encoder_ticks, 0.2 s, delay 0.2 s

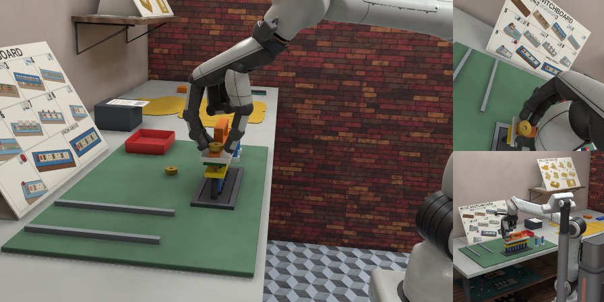R joints -20 -12 97 -46 79 21, 540 102 133, 0 1 -100, 94 -34 -1, 28, tips 21 42 176, 34 91 177, 8 92 178, -14 57 90, -31 56 82. Torso joints 196. Base. Camera 439 895 368, 10 -95 -30, -99 -12 4
1825,1911,3153,1520,2946,2291,28,21,42,176,34,91,177,8,92,178,-14,57,90,-31,56,82,196,0,0,2048

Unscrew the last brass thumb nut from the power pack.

1771,1959,3110,1367,3090,2464,28,21,42,176,34,91,177,8,92,178,-14,58,93,-30,55,85,196,0,0,2048
